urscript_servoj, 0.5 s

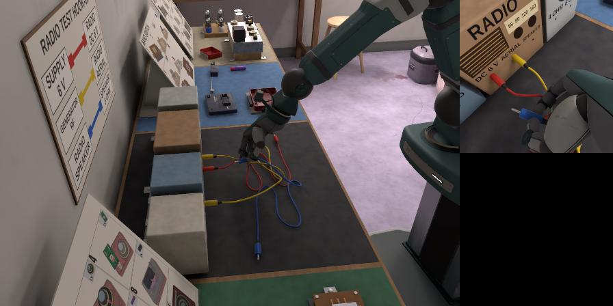R joints 5 20 111 19 89, 633 -13 61, 44 57 -69, 24 -82 -52, 0, tips 18 36 106, 19 56 108, 6 45 62. Torso joints 472. Base. Camera 833 772 655, -16 -81 -57, -98 22 -3
servoj([0.0815, 0.3468, 1.9411, 0.3263, 1.5594])
rq_move(255)
set_thumb([0.018, 0.036, 0.106])
set_index([0.019, 0.056, 0.108])
set_middle([0.006, 0.045, 0.062])
set_torso([0.472])
set_base([0.000, 0.000, 0.0000])

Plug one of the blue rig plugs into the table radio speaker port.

servoj([0.2279, 0.5217, 1.6326, 0.6400, 1.7899])
set_thumb([0.020, 0.057, 0.091])
set_index([0.023, 0.035, 0.093])
set_middle([0.006, 0.045, 0.063])
